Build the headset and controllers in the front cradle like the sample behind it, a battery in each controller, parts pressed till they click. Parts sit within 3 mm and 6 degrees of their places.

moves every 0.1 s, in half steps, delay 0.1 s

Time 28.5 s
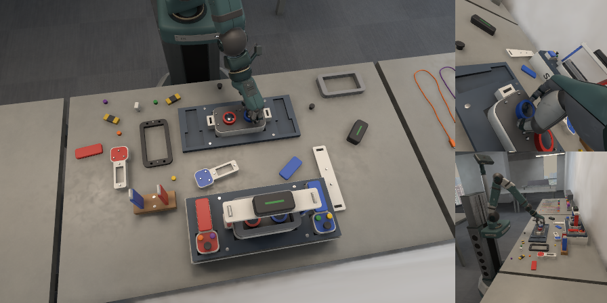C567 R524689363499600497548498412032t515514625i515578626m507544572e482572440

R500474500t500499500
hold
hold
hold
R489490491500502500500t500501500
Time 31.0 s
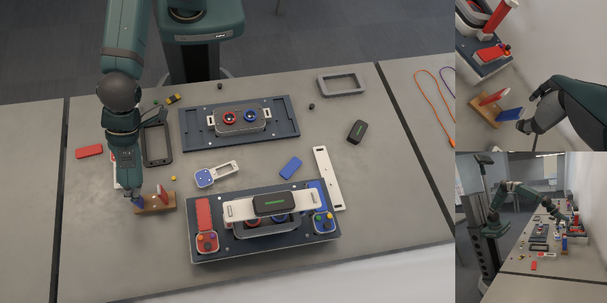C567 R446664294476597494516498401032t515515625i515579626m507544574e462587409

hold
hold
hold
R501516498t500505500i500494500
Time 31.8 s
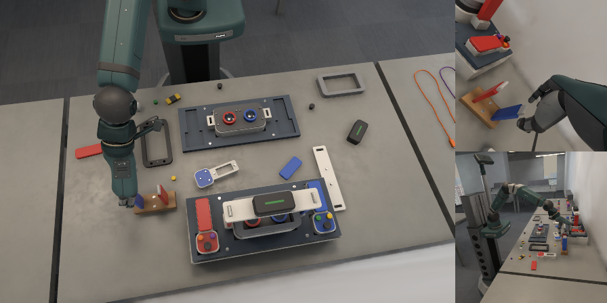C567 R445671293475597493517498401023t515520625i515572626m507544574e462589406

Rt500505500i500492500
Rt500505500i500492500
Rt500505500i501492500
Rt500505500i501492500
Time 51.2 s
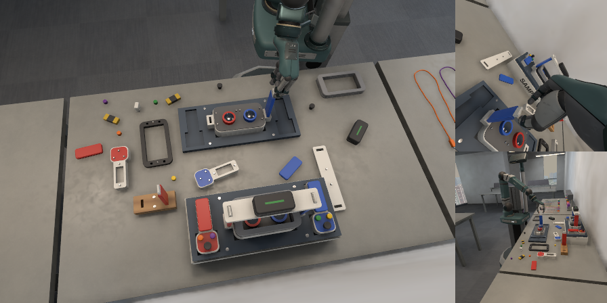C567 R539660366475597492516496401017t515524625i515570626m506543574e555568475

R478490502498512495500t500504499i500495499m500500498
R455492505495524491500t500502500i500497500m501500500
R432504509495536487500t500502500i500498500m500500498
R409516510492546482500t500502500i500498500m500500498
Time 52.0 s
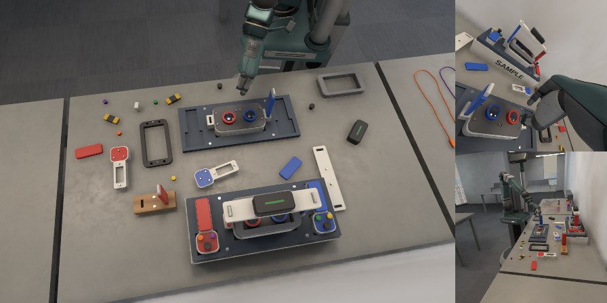C567 R511664369492599490464488408013t515527624i515567625m506543574e552568469

R371540521482560480500
R368542522480558479500
R365546523478558480500
R365548525475558481500
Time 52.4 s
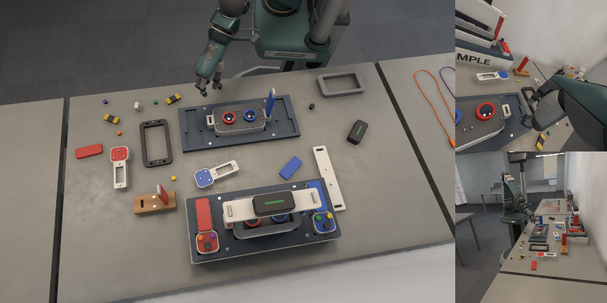C567 R483674372502597476423486437014t515526624i515567625m507543574e543570458

R364550527475556481500
R364550527474554483500
R366552525472552484500
R373552526472548484500
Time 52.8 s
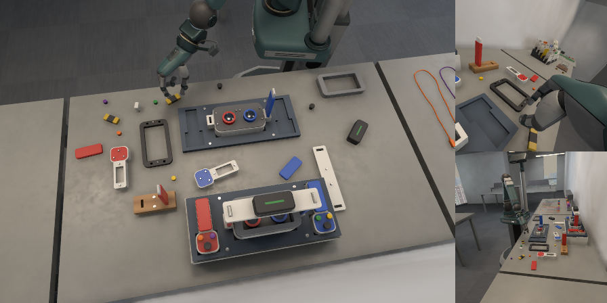C567 R459683375503592460405490469014t515526624i515567625m507543574e527576448

R382550523475544488500
R401544520478536491500
R426538517483526493500
R453526513489516495500
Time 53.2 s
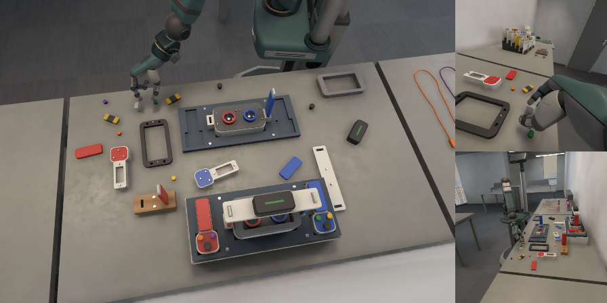C567 R438692378498583445400496499014t515526624i515567625m507543574e513585443

R477512510
R491502505
hold
R499500502500500500500
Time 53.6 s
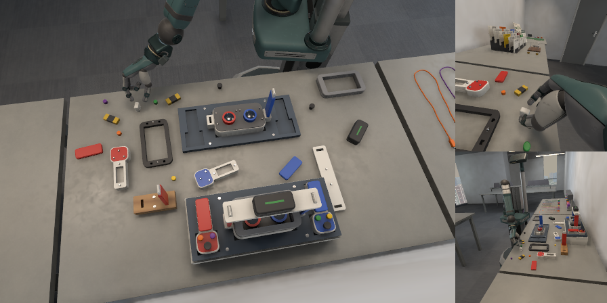C567 R433695379496582443400497504014t515526624i515567625m507543574e511587443

hold
R498500499
R490504494496502500500
R483510489491506501500
R487520490
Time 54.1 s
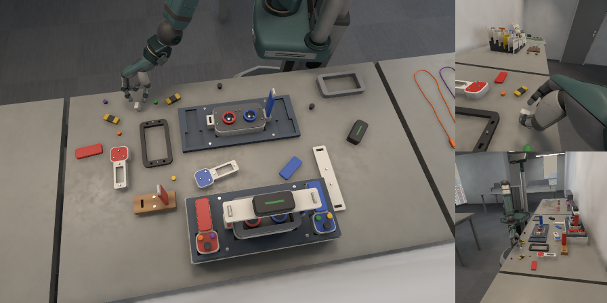C567 R431696377494579440400498507014t515526624i515567625m507543574e509588442

R495526496
R500528500
R499526502
R501516503
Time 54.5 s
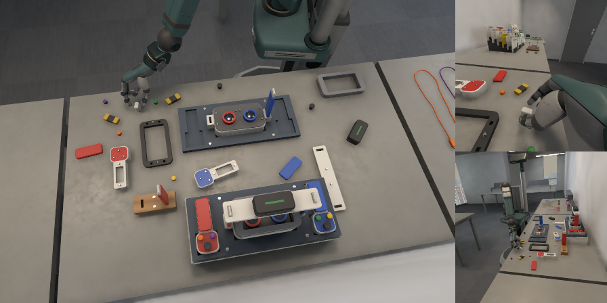C567 R430702377494579440400498507014t515526624i515567625m507543574e506592440

hold
R500500500
R500500500
Rt500504500i500496500
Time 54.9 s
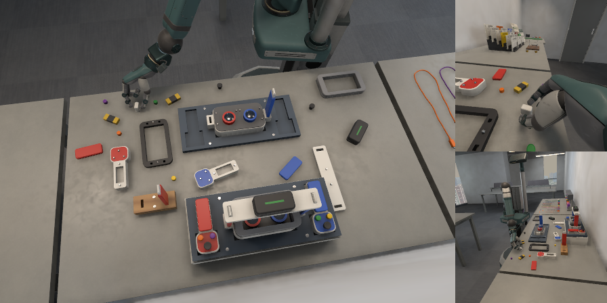C567 R430702377494579439400498507014t515526624i515567625m507543574e506592440

R500500500
R500502500i500495500
Rt500503500i500495500
Rt499503500i500495500
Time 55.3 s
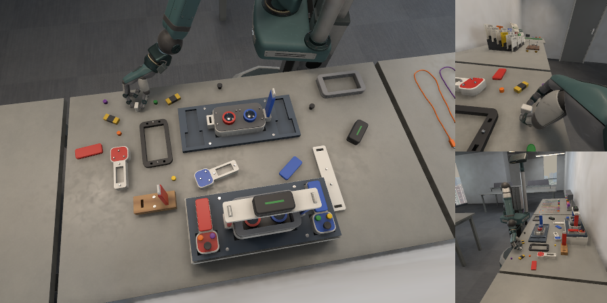C567 R431702377494579439400497507007t515531624i515562625m507543574e505592440

Rt500503500i501495500
Rt500503500i501495500
Rt500501500
Rt500503499i500497498
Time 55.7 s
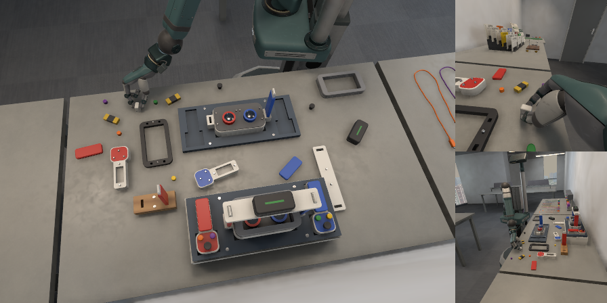C567 R431702377494579439400497507004t515532624i516558626m507543574e505592440

Rt501507498i501493497m500500497
Rt501510497i501491497
Rt501508498i501493498m500500497
R500500500504498500500t501506498i501495498m500500497
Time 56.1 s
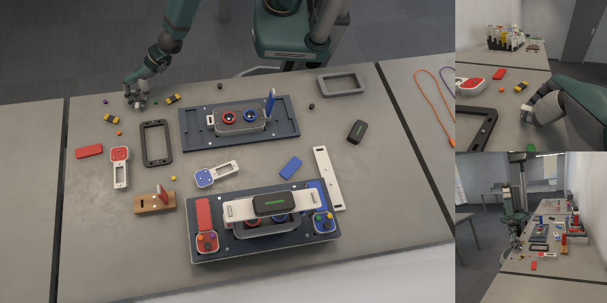C567 R431702377494579439400498507002t515533624i516557625m507543571e505592440

R499498497511492500500t501504499i501496499m500500497
R497496497519486501500t500503499i500497499m500500497
R498496495525482502500t500502500i500498500m500500497
R500496496528478501500
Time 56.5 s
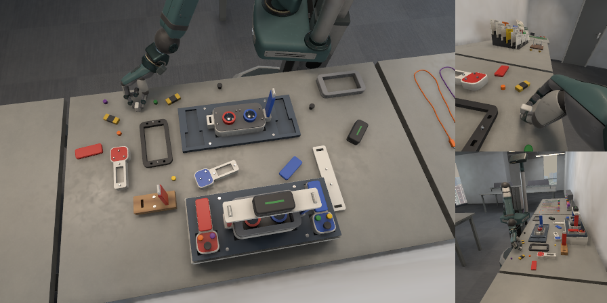C567 R430702377499586449400497497003t515532624i516558625m507544568e506592440

R498496495527476502500t500502500m499500500
R498498495526474504500i500498499m500500502
R500500496526472504500t500502499i500499499
R500498496526472506500m500500502
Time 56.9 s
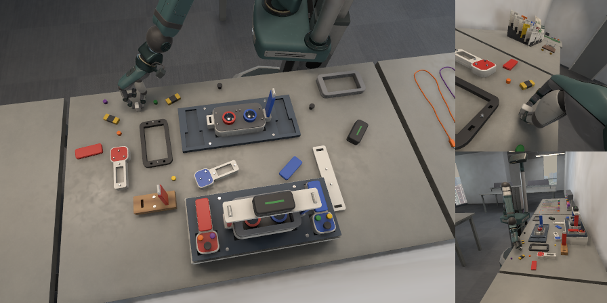C567 R430702377504595468402497478004t515532624i516558625m507544569e506592439

R500498496525472508500
R500500494522470509500t500501500
R500498494522470509500m500500501
R502500496521470511500
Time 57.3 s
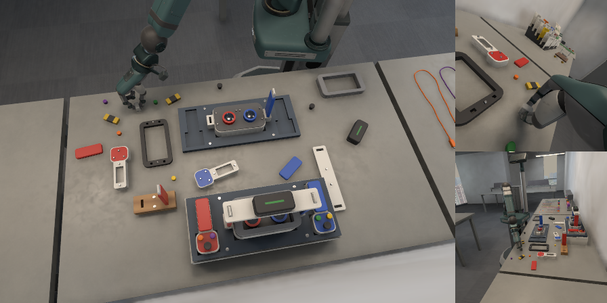C567 R430702376503599486410497457004t515532624i516559625m506544570e506592438

R502500496520470510500
R504500495519470512500
R504500495518470514500i500499500
R503500497518470514500
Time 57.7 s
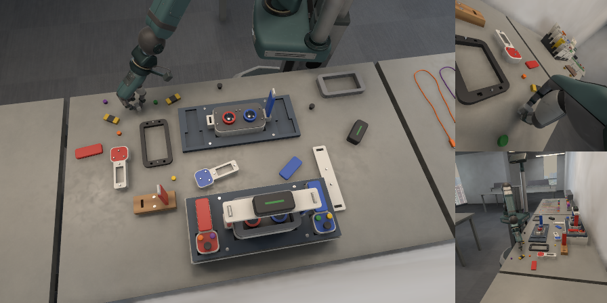C567 R431702376496600500422497438004t515532624i516559625m506544571e506593437

R503500497515470515500
R503500497515470517500i500498500
R505500498515470517500
R505500498515472517500t499502500
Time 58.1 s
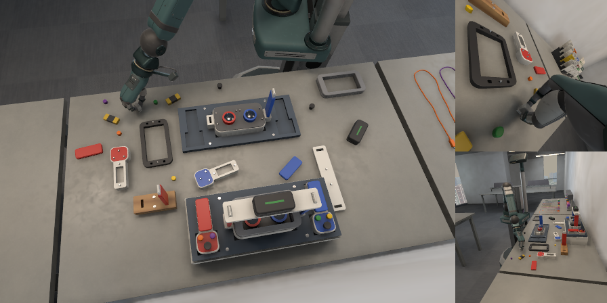C567 R431702376483598510438497422004t515532624i516559626m506544571e507592437

R505500498514472519500
R505502498513472521500t500503499
R505502498512472522500i500498499
R506502500512474524500
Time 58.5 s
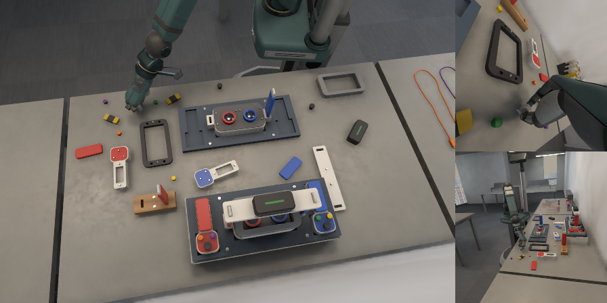C567 R431702376466593514456497410003t515532624i516559626m506544571e508592436

R506502500510476523500
R504502500509480521500
R502502501506484517500
R502502501504490510500
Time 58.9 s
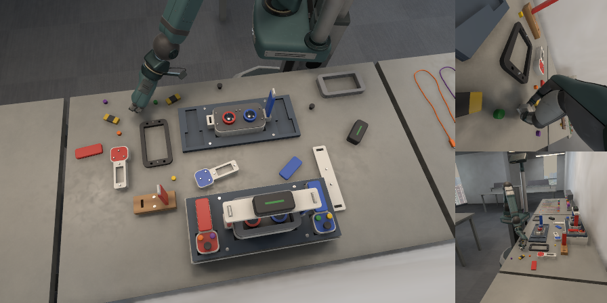C567 R431702376450586513471497404003t515532624i516559625m506544571e509591436

hold
R500500500500500500500
hold
R502498501t500503499i500496499
R511488500t500507498i501492498m500500499
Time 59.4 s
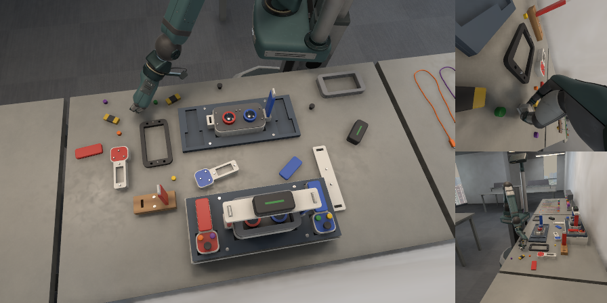C567 R431702376449585513472497404003t515533624i516559625m506544571e509591436

R527478498500498500500t501510498i502489497m500500497
R555470497501494498500
R581466492499490497500t501511497m500500497
R605464491499488497500m500500497
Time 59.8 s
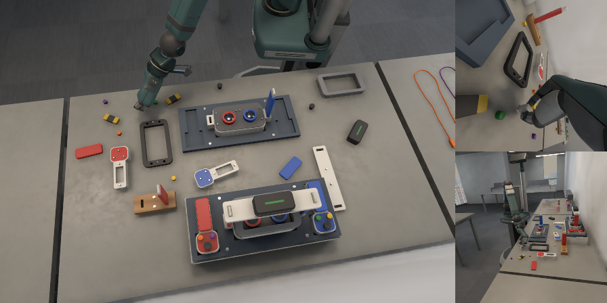C567 R440697375449585511475497403002t515533624i516557626m506544568e517585439

R623464490500484496500m500500497
R632464489500482496500
R635466488500482494500m500501497
R636468489500480494500
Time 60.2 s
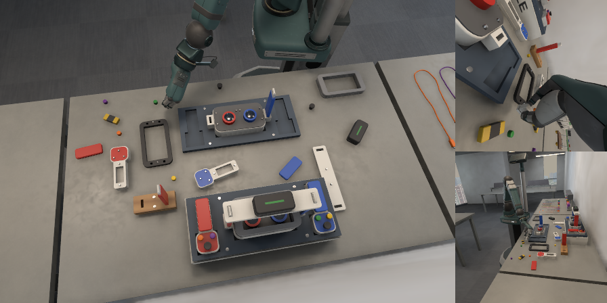C567 R465690373450586504487497401002t515534624i516557626m507544565e532576445

R637472487500478494500
R640474486500476494500
R637478487500474494500
R630484488500474494500
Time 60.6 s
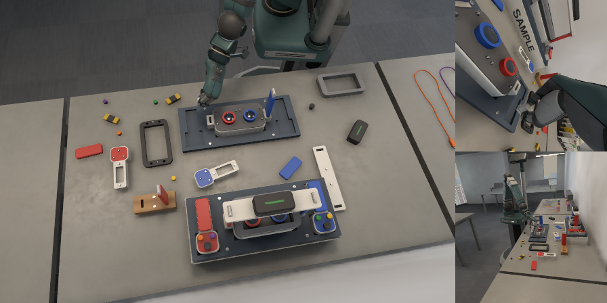C567 R493684370453588497503498400002t515534624i516558626m507545563e544571454

R617492487500476496500
R586508490500482496500
R554522494502490496500
R528518494t502510497
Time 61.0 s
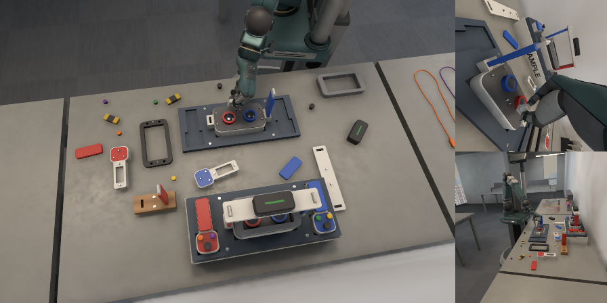C567 R513684369455589490517497402002t515534624i516558626m507545563e548570456

R512508496501498498500
hold
hold
hold
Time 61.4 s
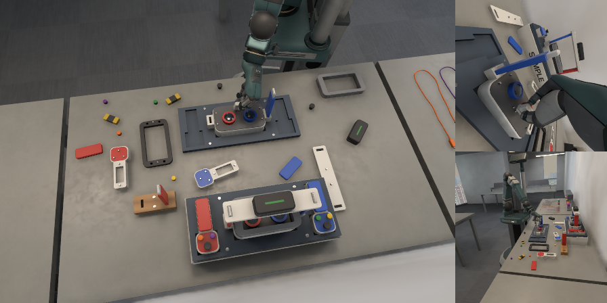C567 R515685368457589490519498402002t515534624i516557626m507545563e548570455

R502500501
hold
R502500501
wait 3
R500502500500504496500
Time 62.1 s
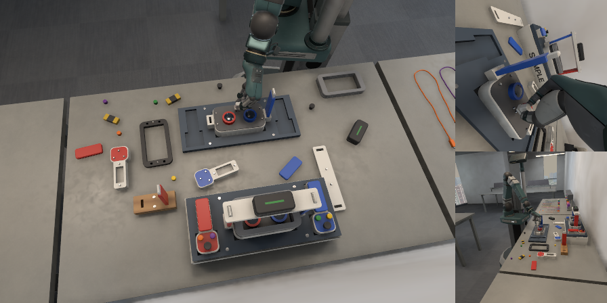C567 R516685368457590490519498402002t515534624i516557626m507545563e548570455

R500504500501508492500
R500504500501508492500
R500504500
R500504500500500500500
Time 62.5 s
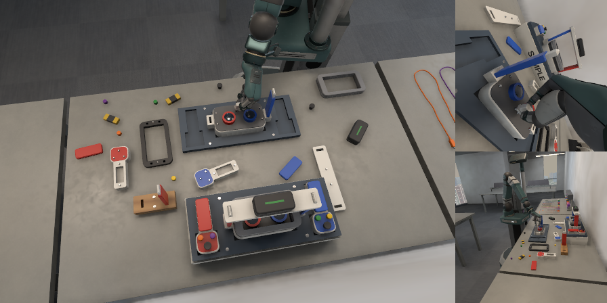C567 R516686368460592492514498401002t515534624i516557626m507545563e548570454

R500506500
R500506500
R500508500
R497510501
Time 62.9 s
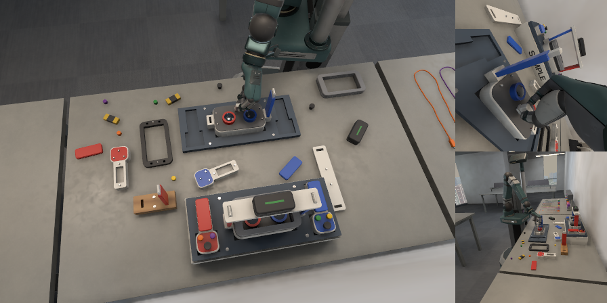C567 R516688368460591492514498401002t515534624i516557626m507545563e548571453

R496512500
hold
hold
hold
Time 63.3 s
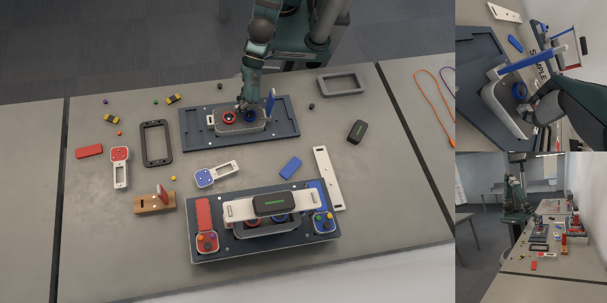C567 R515689368460591492514498401002t515534624i516558626m507545563e547571452

Rt502507498i501492497
Rt500502499i500497499
R500500500t500499500i500501500
R500498500t500497500i500503500
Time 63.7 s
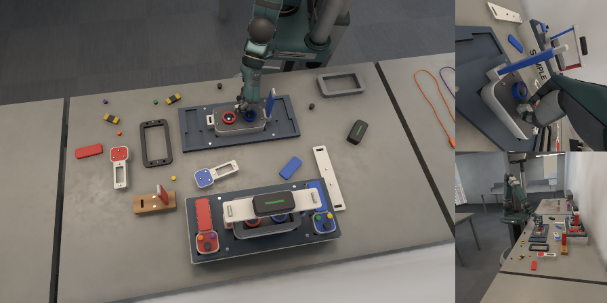C567 R515689368460591492514498401004t515532624i516558626m507545563e547571452

R500492500t500496500i500505500
R500486500t500494500i499508500m500498503
R499478502t500497500i499506500m500497505
R499476502t500499500i499503500m500500506
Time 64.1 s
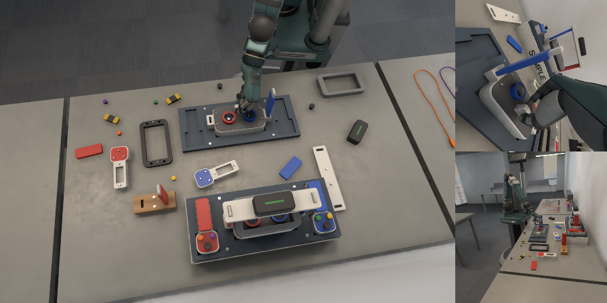C567 R515687368460591492514498401012t515527624i515565626m507543566e548570454

R500484500t500501500m500500504
hold
Ri500499500m500500502
Rm500500502
Rm500500502
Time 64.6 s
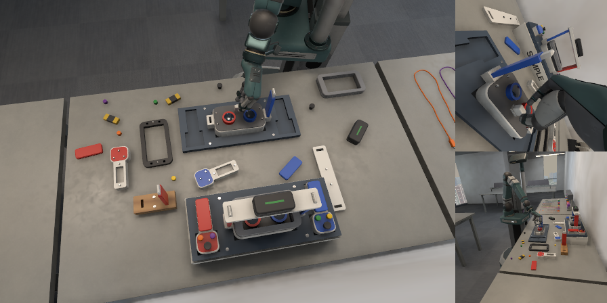C567 R515685368460591492514498401011t515528624i515565626m507543572e549570456

Rm500500502
Rm500500502
R498500499m500500502
Rm500500502
Rm499501502
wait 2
R498496514507502499500t500489500i500511500
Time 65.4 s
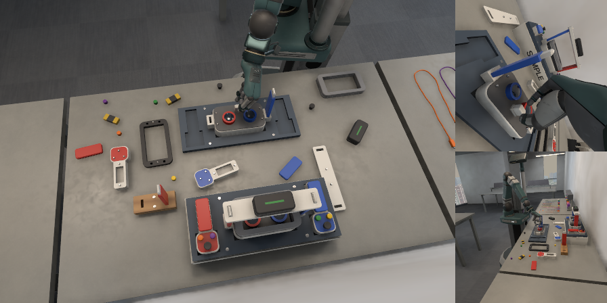C567 R515685368460591492514498401011t515528624i515565626m506543574e548570456

R497492529512502496500
R496492531514502497500t500491500
R496494526512500498500
R497498518509500499500
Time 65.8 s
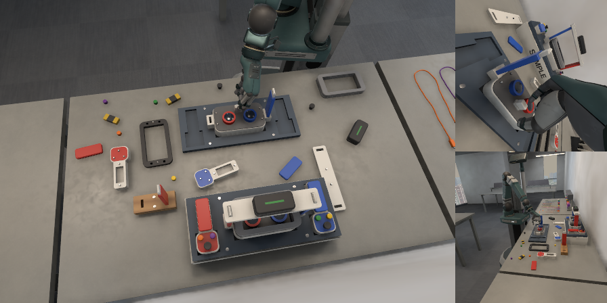C567 R515683373462592500513505401027t515518624i515576626m506544575e550569460

R497500512
R498506506503500499500
R498514504
R500524504
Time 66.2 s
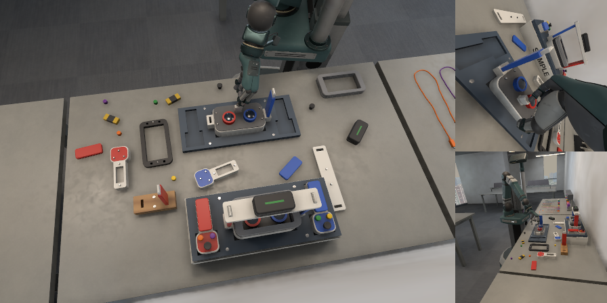C567 R514684376462592502513508401027t515517624i515576626m506544575e550569460

R501538507
R500546511
R499546513
R498534510i502503501
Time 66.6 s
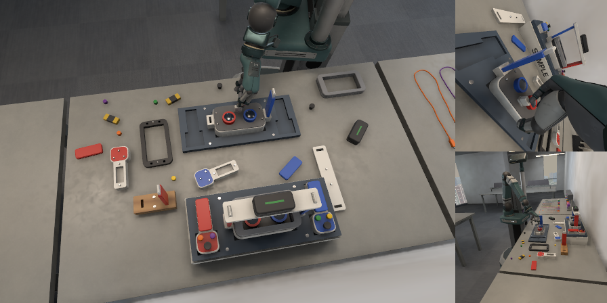C567 R515685375461592498513503401027t515517624i514575624m506544574e549569459

R495518507i502503502
R494502504
R496492498509498499500i503503502
R500498478496496505500
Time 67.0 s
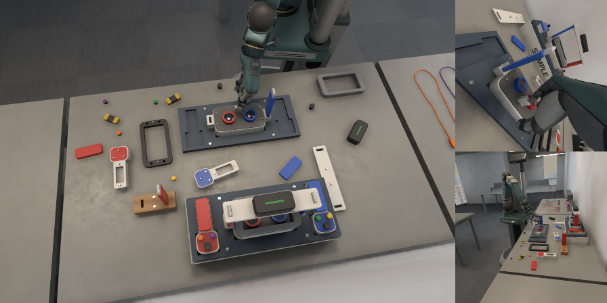C567 R515684376462592501513506401028t515517624i515576626m506544574e550569460

R505508461484494508500
R505518467484494507500i499499499
R503520482490496504500
R502520494
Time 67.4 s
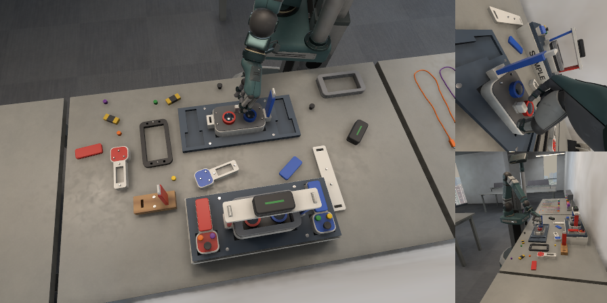C567 R515686369458590491517498401028t515517624i516577626m506544574e548570454

R501516498
R501510498
hold
hold
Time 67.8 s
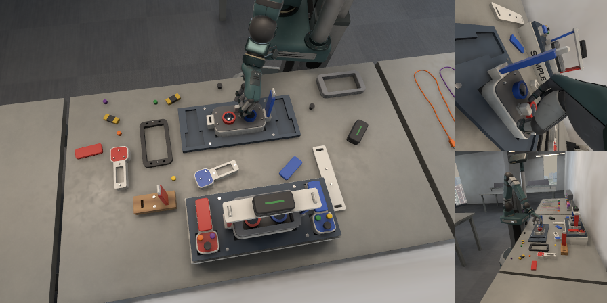C567 R515689368457590490517497401028t515517624i516577625m506544574e547571452

hold
Rt500505500i499495500
R500502500
Ri500495500
Rt500504500i500495500
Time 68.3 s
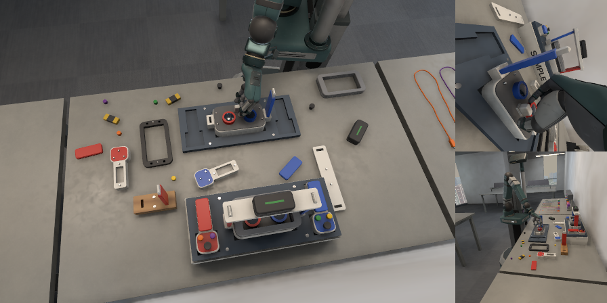C567 R515689368457590490517497401022t515521624i515573625m506544574e547571452

Rt500504500i500495500
Rt500504500i500495500
Rt500504500i500495500
Rt500504500i500495500
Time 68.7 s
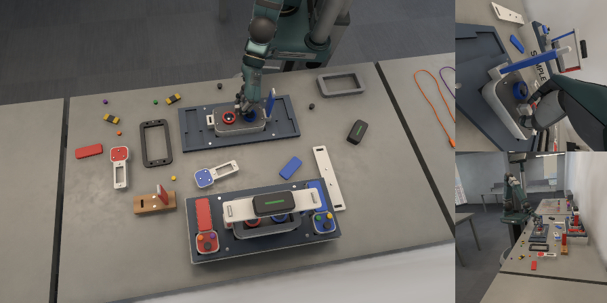C567 R515689368457590490517497401015t515525624i515567625m506544574e547571452

Rt500504500i500495500
Rt500504500i500495500
Rt500504500i500495500
Rt500504500i500494500
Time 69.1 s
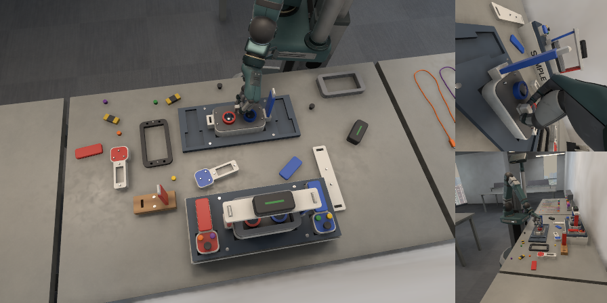C567 R515689368457590490517497401006t515531624i515561626m506544574e547571452

Rt500504500i501494500
Rt500504500i501494500
R499496502t500501499i501497499
R499494502t500505498i501494497m500500499
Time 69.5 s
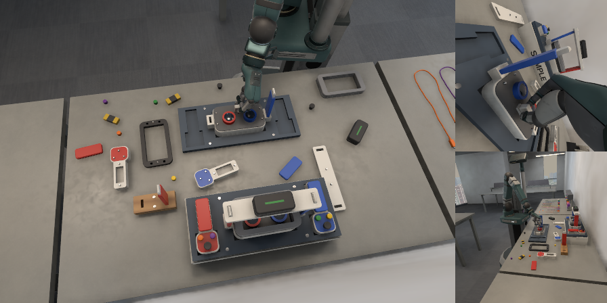C567 R515689368457590490517497401003t515532625i516558627m506544574e547571452

Rt500509497i501490496m501500497
R500496500t501511497i502488496
Rm500500497
Rm500500497
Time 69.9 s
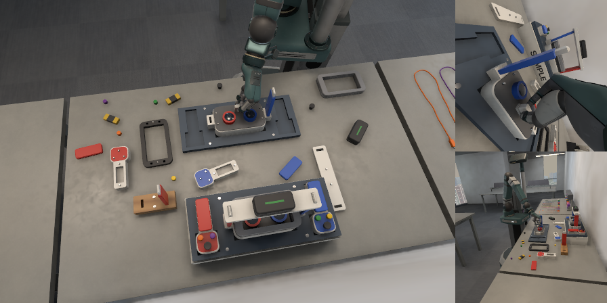C567 R515689368458590490517497401002t516533624i517557626m507544572e547571452

Rt500507498i501492497
R500502500t500502499i500497499m500500501
R500506500t500499500i500501500
Rt500497500i500503500
R501500503t500495500i499505500
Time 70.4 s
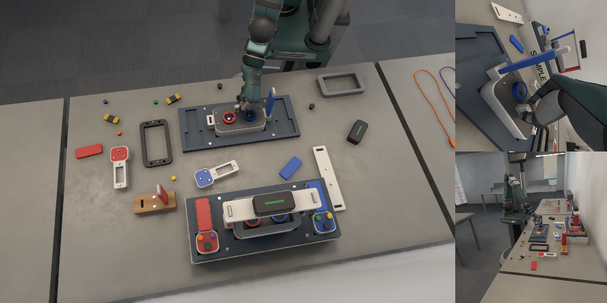C567 R515689368457590490517497401005t516531624i517559626m506544571e547571452

R501478503t500483500i499520499m500500502
R496456498499502497500t500473500i499529500
R477458493496516490500t500466500i500535500
R454474486492530482500t500473499i500529498m500500501
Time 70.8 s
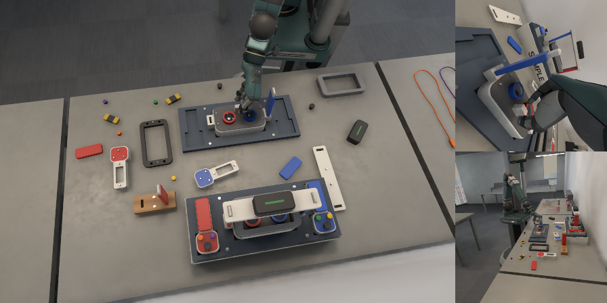C567 R515683368458590490515496401036t516512625i515582626m506544573e549570457

R434490477488542476500t500482498i500518497
R424498473486548471500i500508498
R418504473484550470500
R417506475482550471500
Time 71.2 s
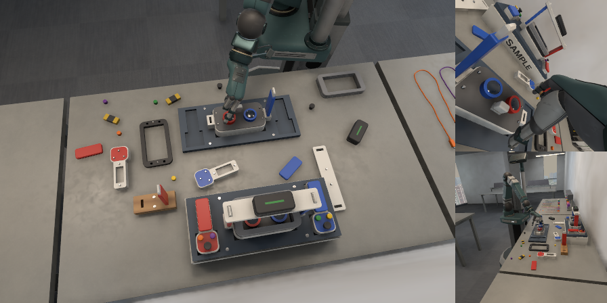C567 R502682363474596493482488402071t515488623i515606624m506544574e543572451

R415510476480550470500
R414512478480550470500
R412514477477550471500
R412516477477550471500
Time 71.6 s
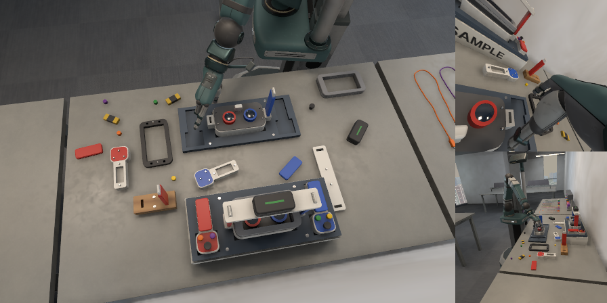C567 R483684357494598483441483421072t515488623i515606624m506544574e535576443

R412518477477548471500
R412522477475548472500
R412524477473548472500
R412526477473546472500
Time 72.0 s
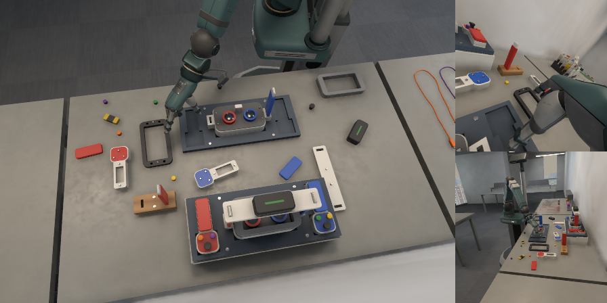C567 R466689351507594466415488449072t515488623i515606624m506544574e525583436

R418530479474542474500
R428532481477538478500
R443532487481530484500
R458530492486520488500
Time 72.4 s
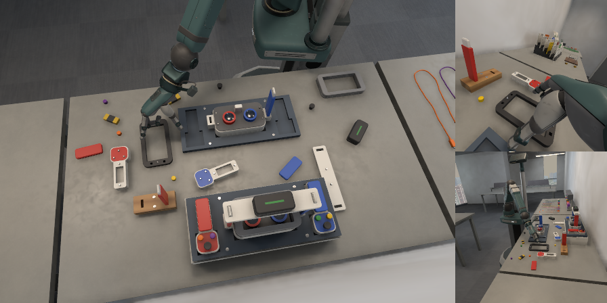C567 R451695345510585449403497476072t515488623i515606624m506544574e515591430

R477518497491510494500
R491506501496504498500
hold
hold
